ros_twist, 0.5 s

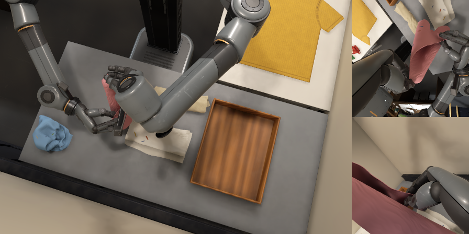R 617 109 311, -45 84 -29, 88 47 -1, 0, tips 16 39 124, 24 51 125, 6 49 125, -13 47 121. L 545 105 499, -16 -90 -41, 45 -43 78, 0, tips 14 -42 123, 24 -49 124, 6 -51 125, -13 -48 121. Base. Camera 721 349 1165, -19 -6 -98, -30 95 0

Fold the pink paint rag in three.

right_twist: {linear: {x: 0.007, y: -0.023, z: 0.007}, angular: {x: -0.05, y: -0.01, z: -0.07}}
right_gripper: {position: 0.000}
right_thumb: {thumb_x: 0.000, thumb_y: 0.000, thumb_z: 0.000}
right_index: {index_x: 0.000, index_y: 0.000, index_z: 0.000}
right_middle: {middle_x: 0.000, middle_y: 0.000, middle_z: 0.000}
right_ring: {ring_x: 0.000, ring_y: 0.000, ring_z: 0.000}
left_twist: {linear: {x: 0.003, y: 0.003, z: 0.000}, angular: {x: 0.13, y: -0.41, z: -0.35}}
left_gripper: {position: 0.000}
left_thumb: {thumb_x: 0.000, thumb_y: 0.000, thumb_z: 0.000}
left_index: {index_x: 0.000, index_y: 0.000, index_z: 0.000}
left_middle: {middle_x: 0.000, middle_y: 0.000, middle_z: 0.000}
left_ring: {ring_x: 0.000, ring_y: 0.000, ring_z: 0.000}
cmd_vel: {linear: {x: 0.000, y: 0.000}, angular: {z: 0.000}}
